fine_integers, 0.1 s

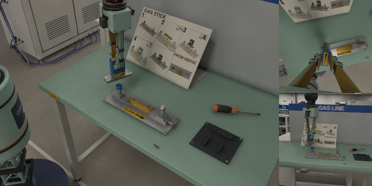R 583 44 1075, -1 1 -100, 34 -94 -1, 29. Camera 499 -928 1692, 14 76 -63, 98 -18 0
58329,4377,107471,-30835,-5360,116,2919

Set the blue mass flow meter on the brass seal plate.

60717,606,107622,-31406,-481,-36,1972
